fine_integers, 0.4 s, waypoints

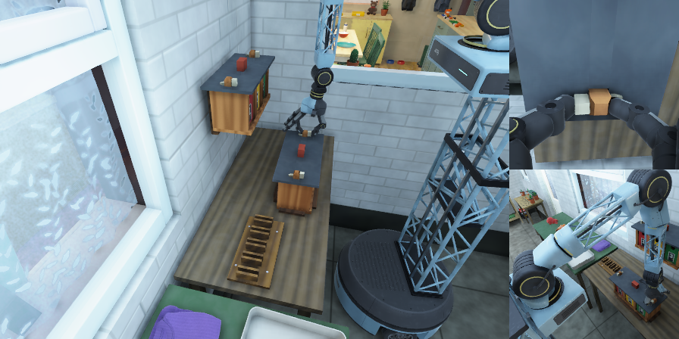R 569 -202 211, 12 -1 -99, 99 -12 12, 35, tips 0 -32 174, 30 105 172, 0 26 176, -30 106 171. Base. Camera 675 1053 923, 9 -79 -61, -99 -12 0
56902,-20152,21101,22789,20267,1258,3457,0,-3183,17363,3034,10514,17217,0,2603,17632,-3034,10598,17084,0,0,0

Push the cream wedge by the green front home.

57118,-20190,21105,22613,20103,1522,1956,0,-779,16659,3034,10688,17066,0,-1294,15843,-3034,9703,17559,-17,0,-3
